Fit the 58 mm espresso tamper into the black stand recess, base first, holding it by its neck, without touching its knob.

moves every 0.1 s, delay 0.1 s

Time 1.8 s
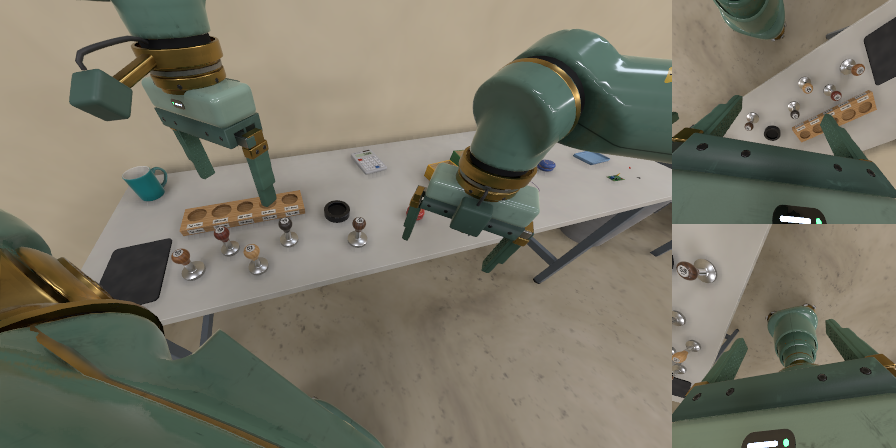C548 R540577302500600500587500450110e596520257 L462554314501600500413500550110e391504301

hold
L502501501499498498500
L505503503497496495497
L509506506494494491500
L513508507491492488500
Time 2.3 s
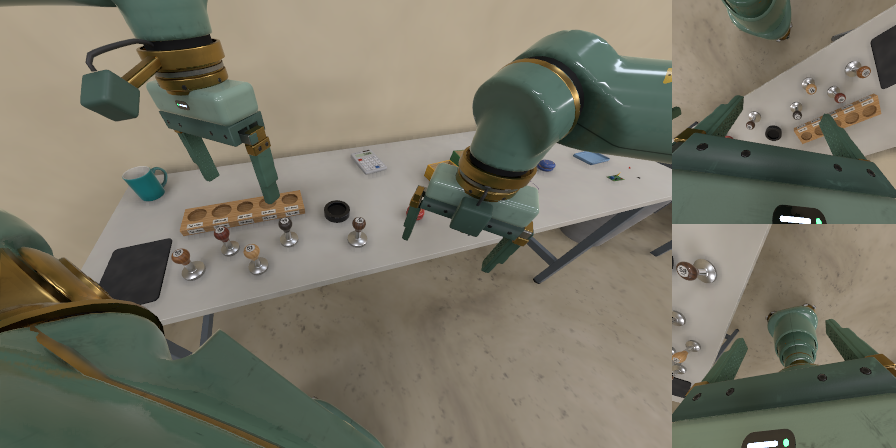C548 R540577303500600500587500450110e596520257 L465555315508600496411509545107e390508303

L515509507490492487500
R500499499 L515509507490492486496
L514508507490493485500
L514508506489493485500
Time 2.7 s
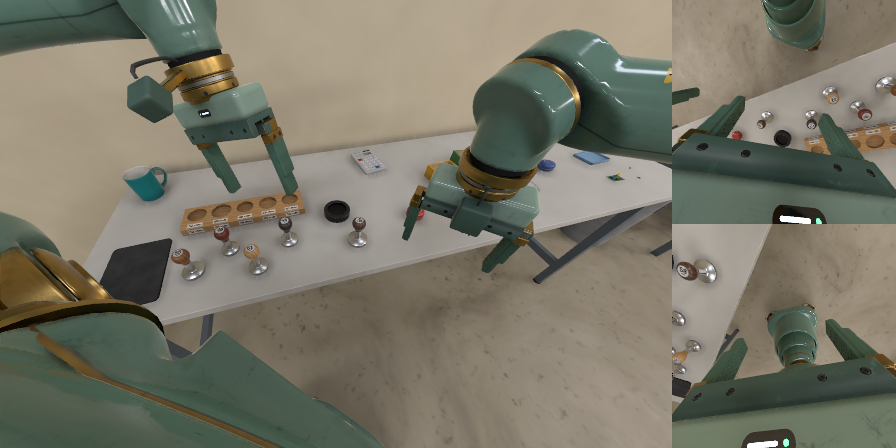C548 R540577302500600500587500450110e596520257 L471559318529594483411533532103e387518306

L514508506489493485500
L514508505490493484495
L514507505491493484500
L513507506491493485500
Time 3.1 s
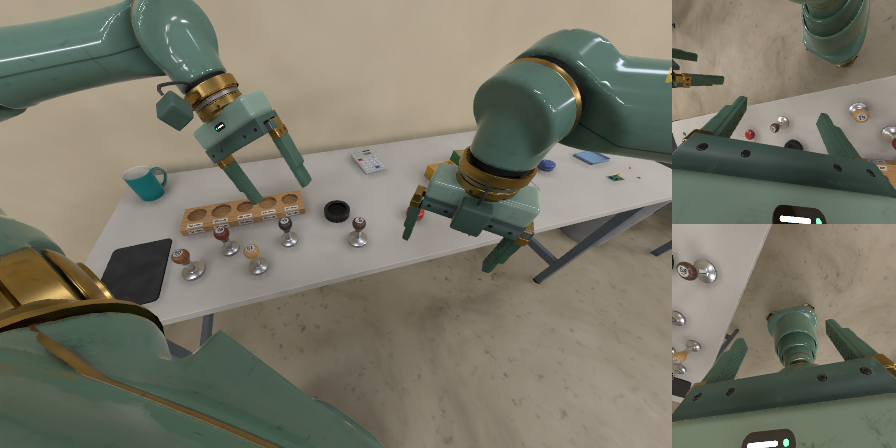C548 R540577302500600500587500450110e596520257 L476562321549583474418554518098e384527307

L512507507490493485500
L512506507491492485495
L511506508491490485500
L511506508491489486500
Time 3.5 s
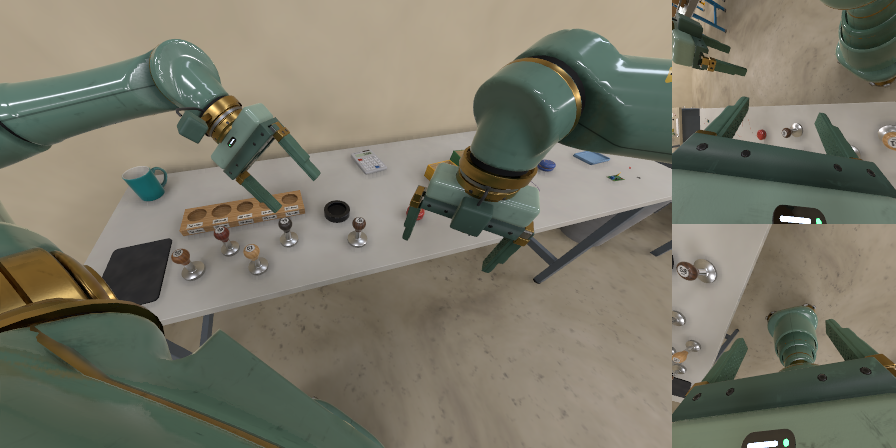C548 R540577302500600500587500450110e596520257 L481565324569566470431572500093e381537306

L510507509491489487500
L509508510491488487495
L509507511491487488500
L508507510491487489500
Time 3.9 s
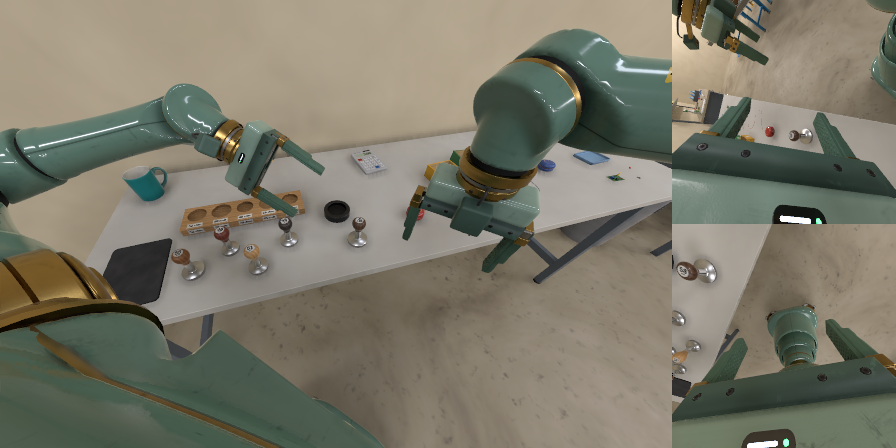C548 R540577302500600500587500450110e596520257 L486568328585547475448583479088e379548303

L507508511490487490500e496516491
L506509512490486491495
L506509512489486492500
L505508512489486492500
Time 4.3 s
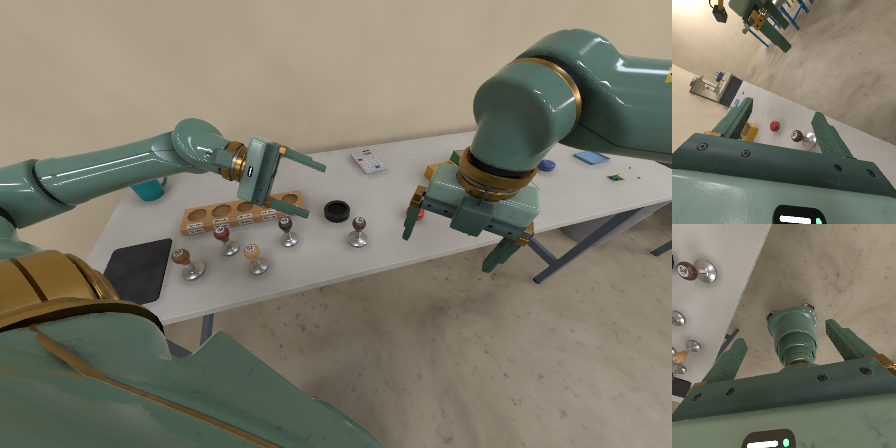C548 R540577302500600500587500450110e596520257 L489573334595530488468583455083e378557299

L505509512489486492500
L505509512489486492495
L504509512489486492500
L504509513488486493500
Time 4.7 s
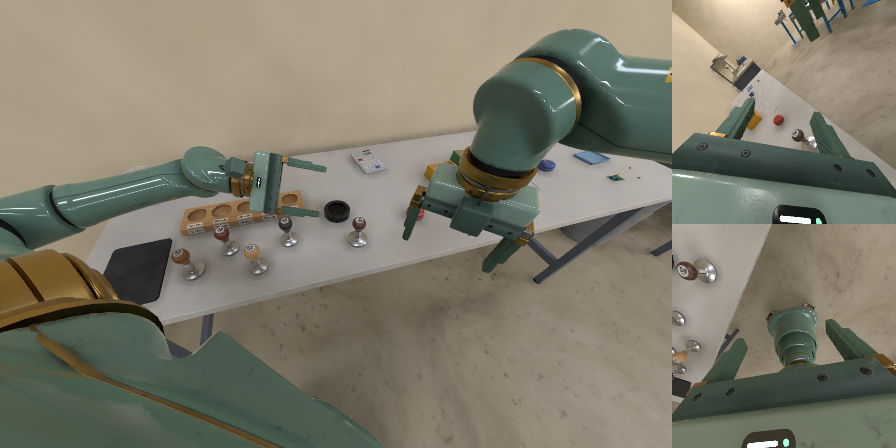C548 R540577302500600500587500450110e596520257 L491577340598518504489577437078e378564295

L504508513488486493500
L504507513488486492495
L504507512489487492500
L504507512489487492497
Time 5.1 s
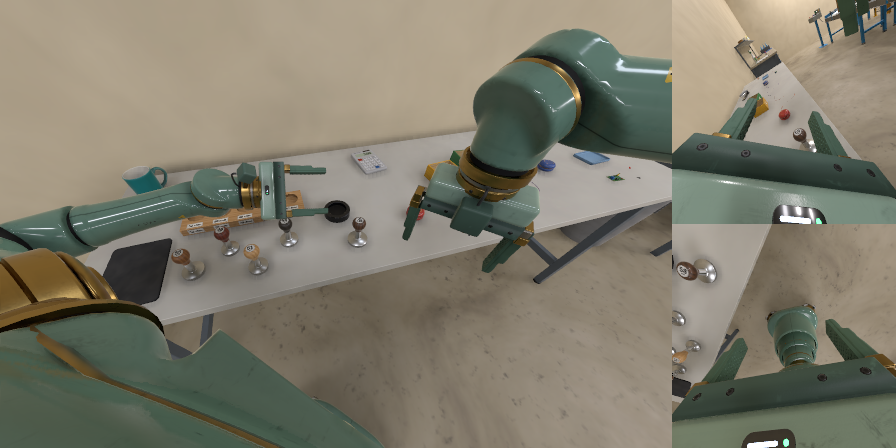C548 R540577302500600500587500450110e596520257 L492580345598510519508566425073e378569294

L505507513488487491500
L506506513489487491500
L506505514489486491500
L507504513490486491494
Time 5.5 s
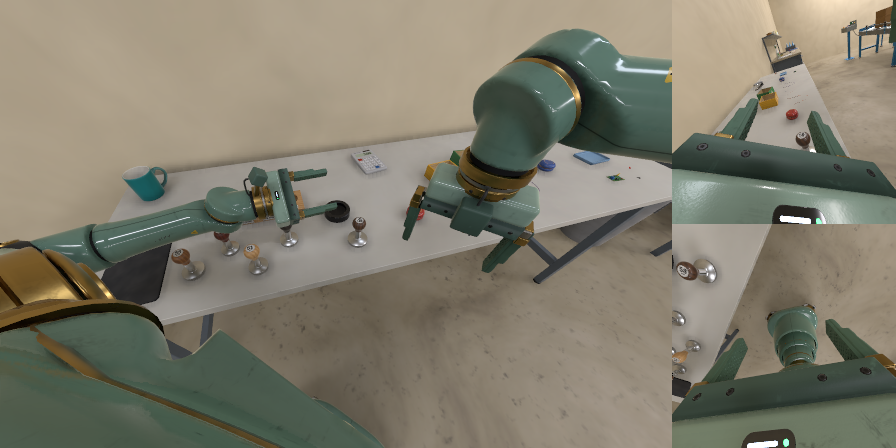C548 R540577302500600500587500450110e596520257 L495583351593502537531550419070e381577293

L509503513490487490500
L511502514490487490496
L512502514490486491500
L515503513490485492500
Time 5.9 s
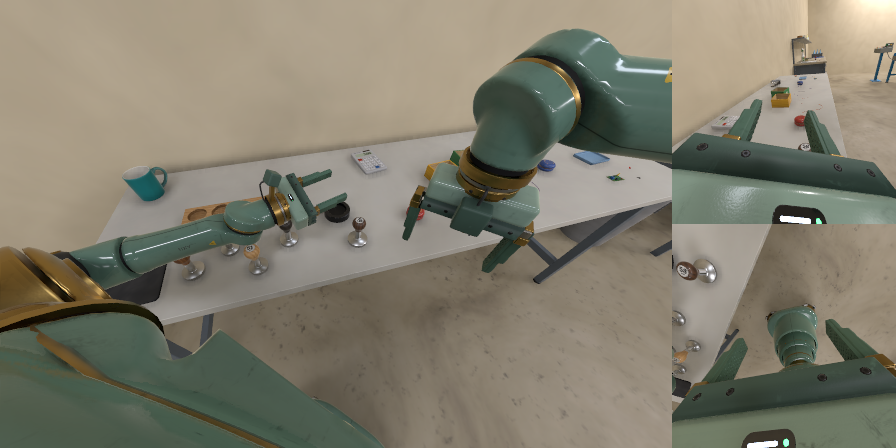C548 R540577302500600500587500450110e596520257 L500585358582495557556529422060e389587294

L518504511490485493500e529527506
L520505508489485495500e534528506
L521509503487486498500
L520514498486487501500
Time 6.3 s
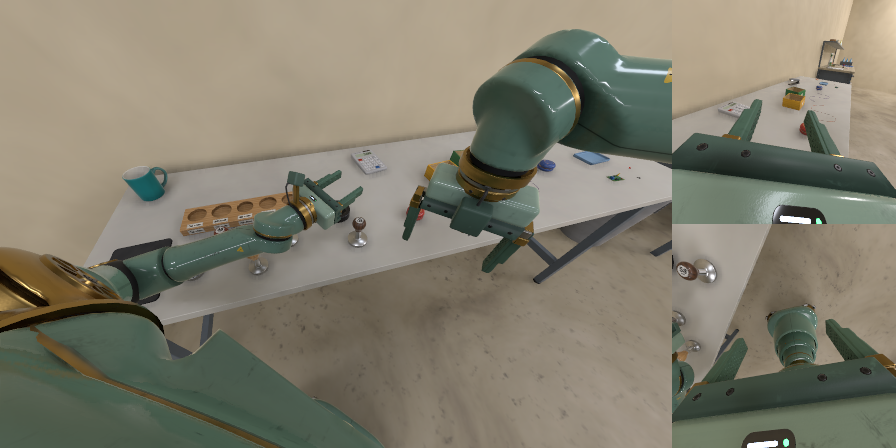C548 R540577303500600500587500450110e596520257 L508587361568500574573511433060e403598297

L517520492485489504500
L511524487484491507500
L504527483484492508500
L498529481484493508500
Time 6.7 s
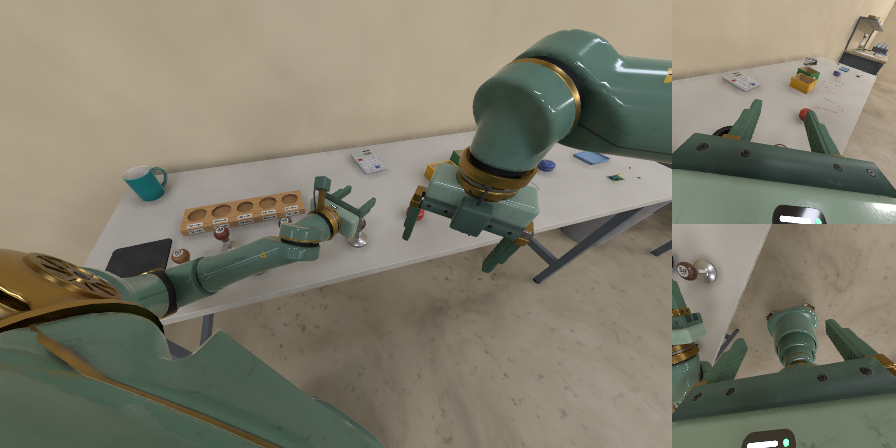C548 R540577303500600500587500450110e596520257 L513598356556523580581504442060e415606296

L494528482485493507500
L492523484487494506500
L493517488491496504500
L494512491494497503500
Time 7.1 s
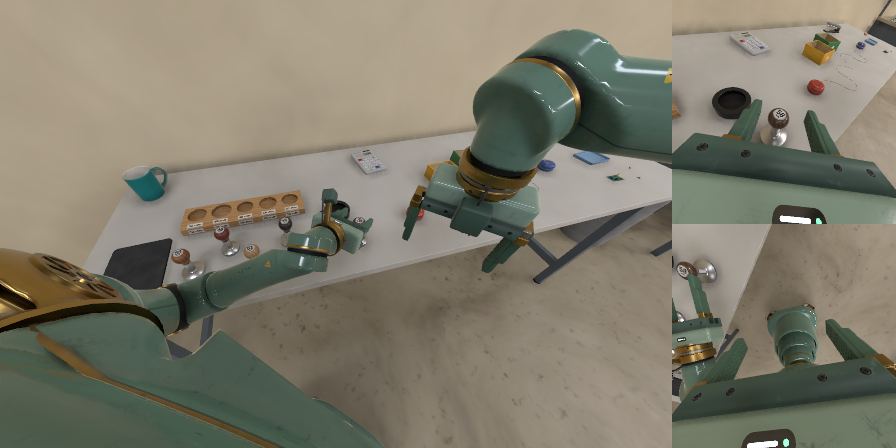C548 R540577303500600500587500450110e596520257 L510608350547542578586500449060e419611291

L496506495496498502500
hold
hold
L500501500
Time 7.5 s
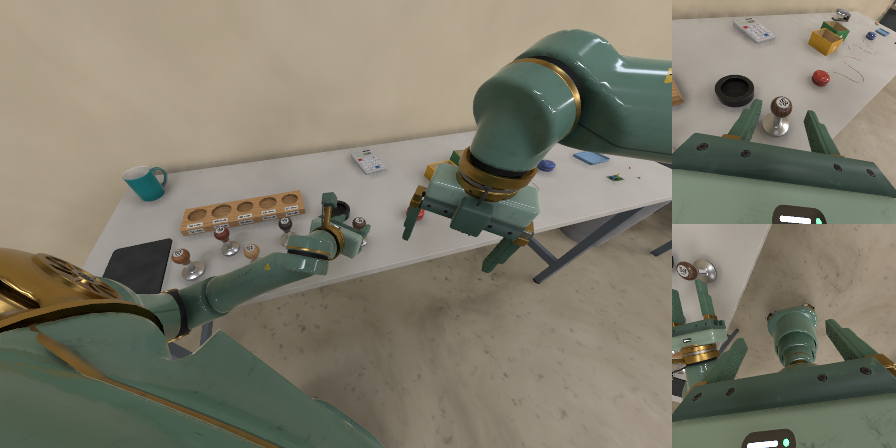C548 R540577303500600500587500450110e596520257 L510610348545546577587500450060e420611290

L499508499501500499500
L499515499503500498500
L500523500505500497500
L501529502506500497500
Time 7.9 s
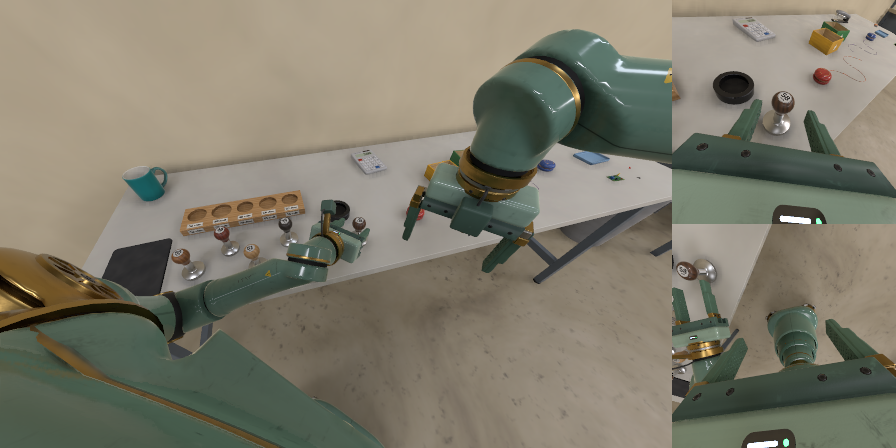C548 R540577303500600500587500450110e596520257 L509614348545542578587500450060e418611289

L504529508505500497500
L508526513505501498488
L509518515
L508511513501500499486
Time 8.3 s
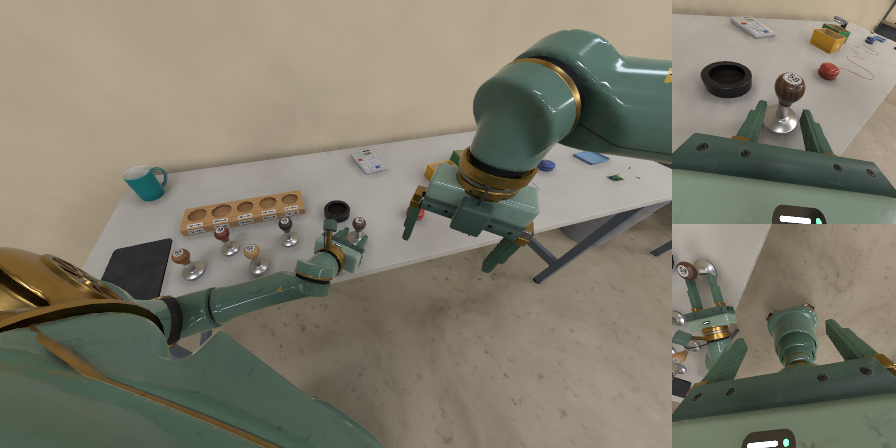C548 R540577303500600500587500450110e596520257 L512626353547535581586501450048e416612287

L505505509
L503502505
L501500502
hold
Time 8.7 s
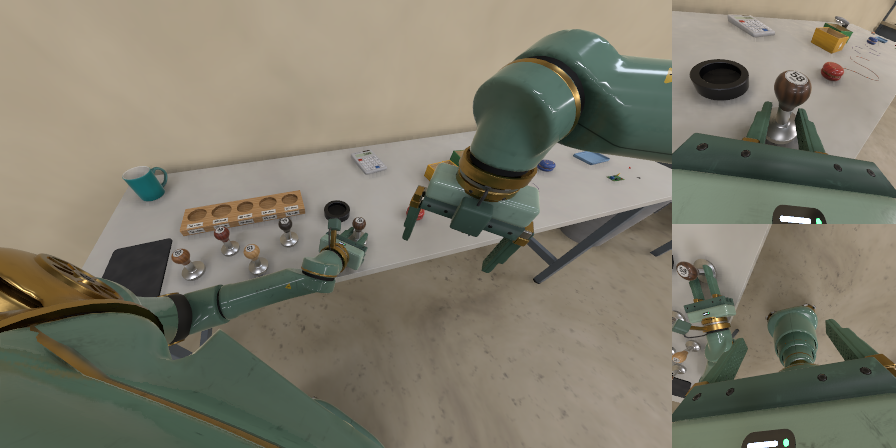C548 R540577303500600500587500450110e596520257 L514628356547534581587500450034e419612288

L500499499500500500466
hold
hold
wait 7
L499492500
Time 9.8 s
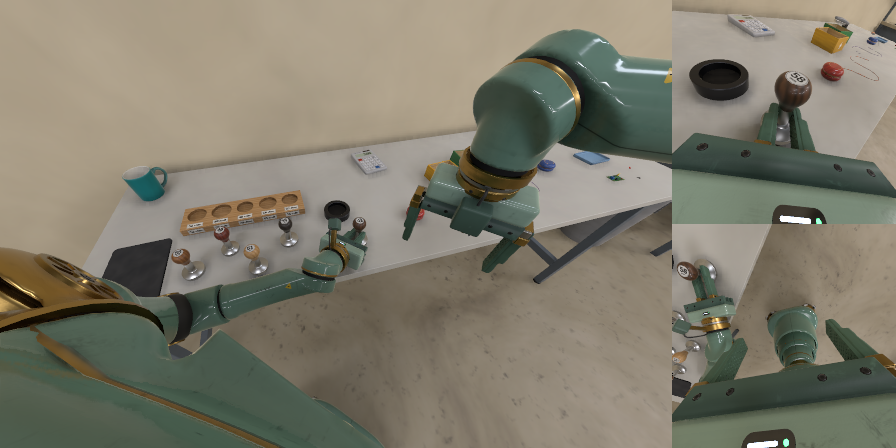C548 R540577302500600500587500450110e596520257 L514628356547534581587500450017e419612288

L498484503e500499502
L494477510500496500500e504500503
L489476518500492500500
L483478529501489500500
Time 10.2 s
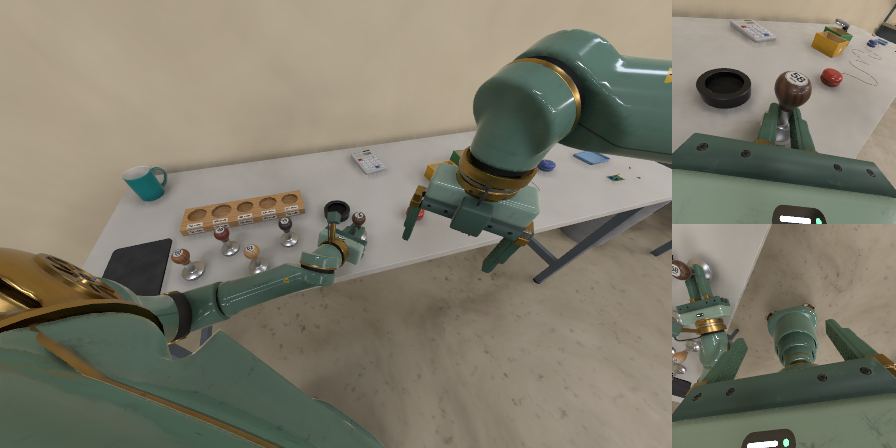C548 R540577302500600500587500450110e596520257 L512622359544535583588500453017e421612290

L479483538501487500500
L476492542501486500500
L476498541501486500500
L481504531500487500500
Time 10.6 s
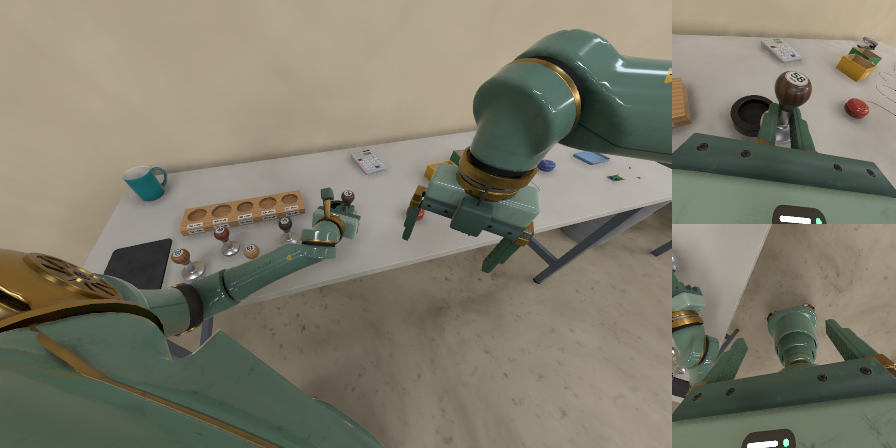C548 R540577302500600500587500450110e596520257 L503617375527535590596500471017e425611294

L487506520500490500500
L492507511
L496506505501498500500
hold
